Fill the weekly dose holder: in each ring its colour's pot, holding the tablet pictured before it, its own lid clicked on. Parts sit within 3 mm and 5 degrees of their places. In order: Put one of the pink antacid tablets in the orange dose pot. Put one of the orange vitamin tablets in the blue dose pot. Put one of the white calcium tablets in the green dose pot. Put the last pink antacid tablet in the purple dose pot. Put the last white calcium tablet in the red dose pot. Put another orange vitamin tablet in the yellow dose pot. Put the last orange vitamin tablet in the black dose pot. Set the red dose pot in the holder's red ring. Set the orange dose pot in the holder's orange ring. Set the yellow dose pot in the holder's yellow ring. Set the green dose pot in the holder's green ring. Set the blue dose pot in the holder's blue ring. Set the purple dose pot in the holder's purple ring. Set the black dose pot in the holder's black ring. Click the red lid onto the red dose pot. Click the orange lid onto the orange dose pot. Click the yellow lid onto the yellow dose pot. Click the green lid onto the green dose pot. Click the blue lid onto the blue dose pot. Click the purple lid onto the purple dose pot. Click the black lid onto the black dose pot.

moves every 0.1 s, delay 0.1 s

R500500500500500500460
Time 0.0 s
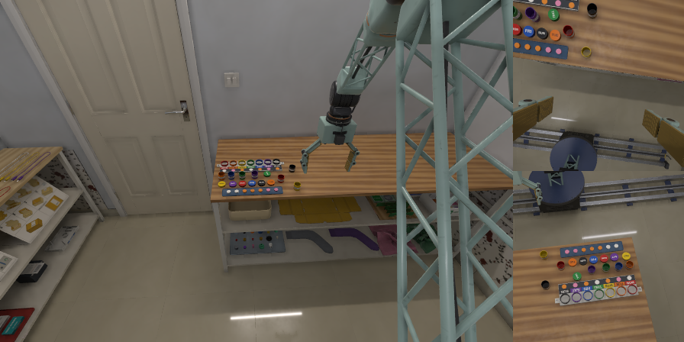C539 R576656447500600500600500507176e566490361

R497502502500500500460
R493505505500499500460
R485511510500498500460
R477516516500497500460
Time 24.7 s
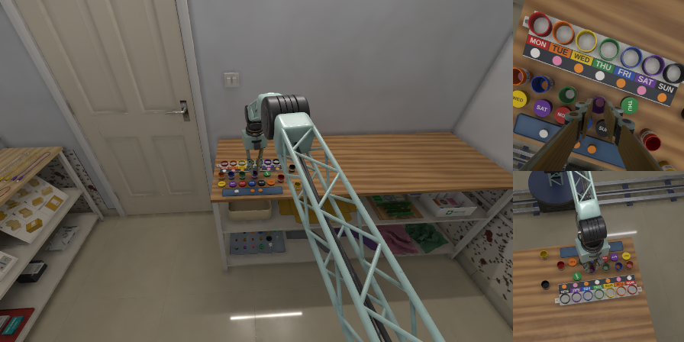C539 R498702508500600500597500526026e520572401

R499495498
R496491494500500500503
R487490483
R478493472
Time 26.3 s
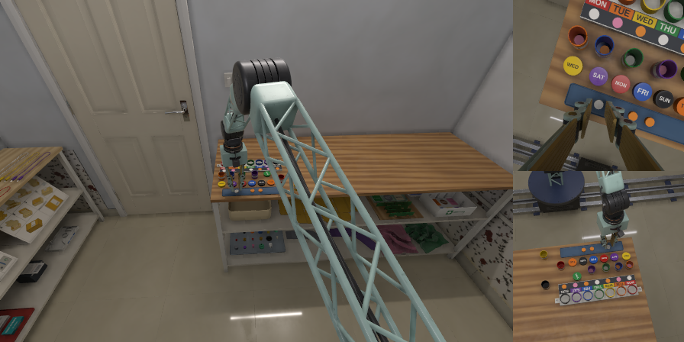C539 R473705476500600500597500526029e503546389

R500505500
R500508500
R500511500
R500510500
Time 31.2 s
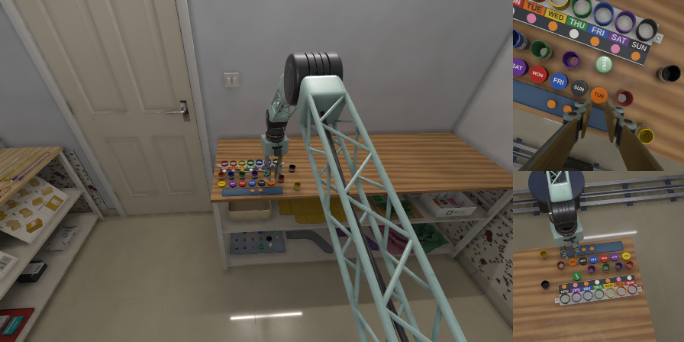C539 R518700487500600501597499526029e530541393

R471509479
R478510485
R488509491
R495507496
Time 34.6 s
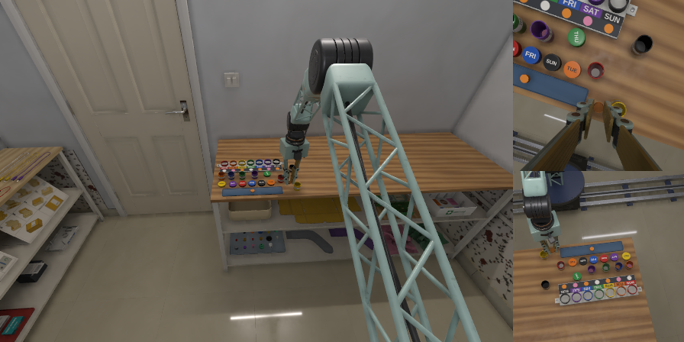C539 R549698482499600500597501526021e552536393

R518504502
R509506501
hold
hold
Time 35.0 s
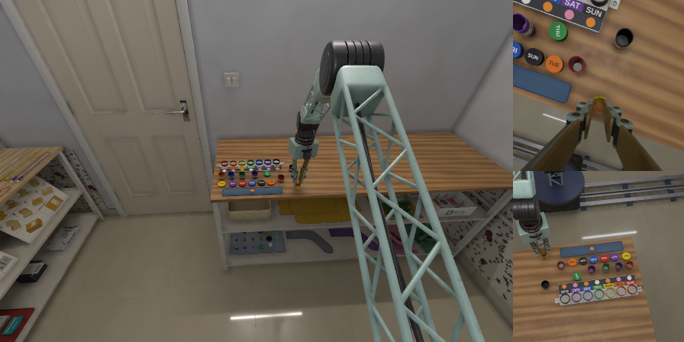C539 R556700483500600500597500526021e555538394

R500500500
hold
hold
hold
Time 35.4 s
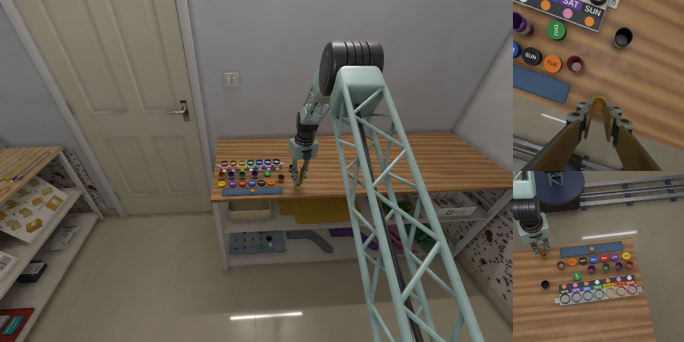C539 R556700483500600500597500526021e555538394

R500502500
R500505500
R500505500
R500503500500500500510
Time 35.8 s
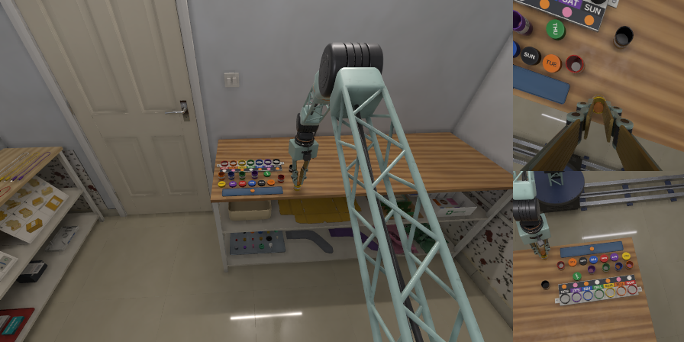C539 R556702483500600500597500526021e555539394

R500501500500500500505
hold
hold
R500499500
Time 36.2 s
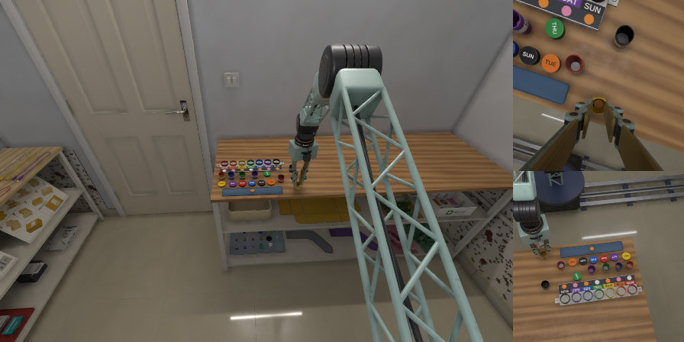C539 R556702483500600500597500526026e555540395

R497495500
R493492499500500500503
R480491498
R466494497
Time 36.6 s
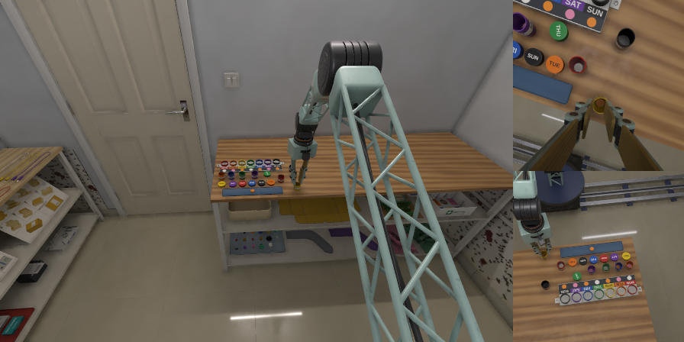C539 R552699483500600500597500526026e552537393

R455498496500500500500
R450501495501500500500
R448504495
R448505495501500501500
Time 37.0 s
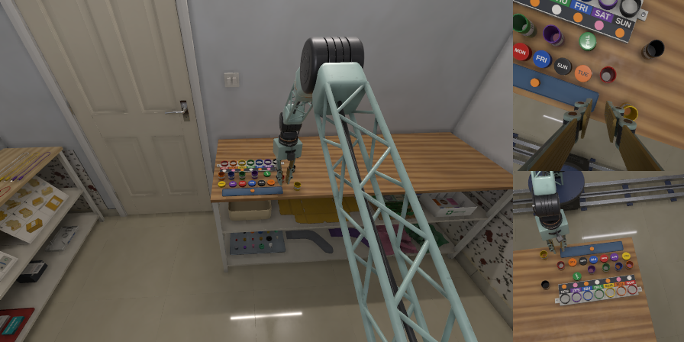C539 R531699481500600501597499526029e539536392

R449506496501500501500
R449505495501500501500
R451506496
R455507496501500501500
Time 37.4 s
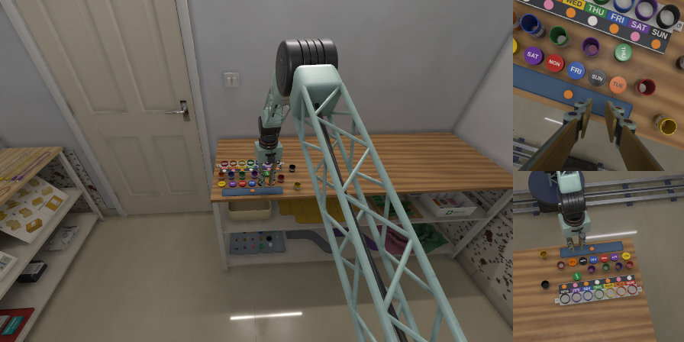C539 R509702479500600503597499526029e525537391

R463507497
R471505497
R482505498
R491505499
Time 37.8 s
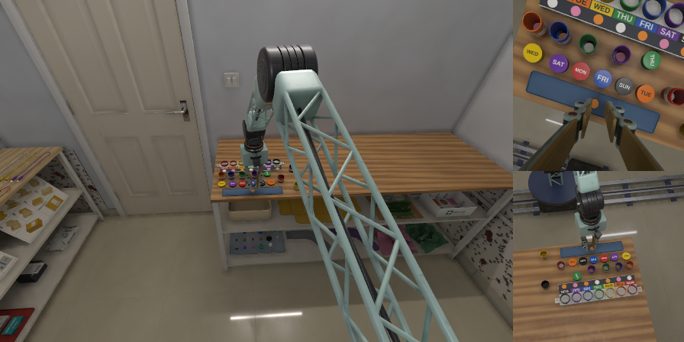C539 R496705477500600503597499526029e517540390

R497502500
R499500501
hold
hold
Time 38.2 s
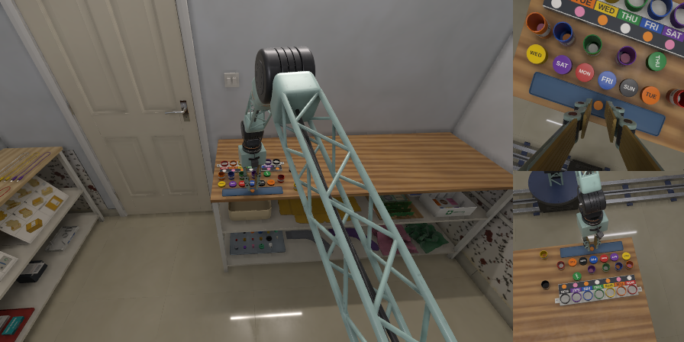C539 R495705477500600503597500526029e516540390

R500504500
R500508500
R500511500
R500510500
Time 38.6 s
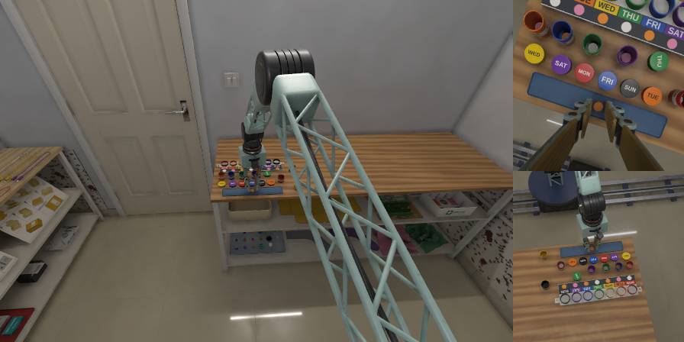C539 R495708477499600503597500526029e516543391

R500507500
R500504500
R500501500
R500501500500500500489
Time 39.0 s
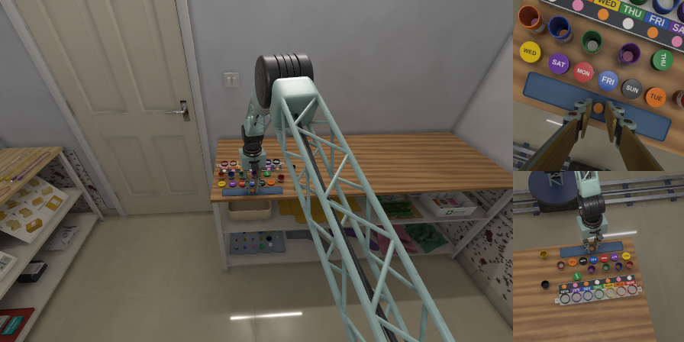C539 R495710478499600503597500526029e516544392

hold
hold
hold
R500499500
R500494500500500500496
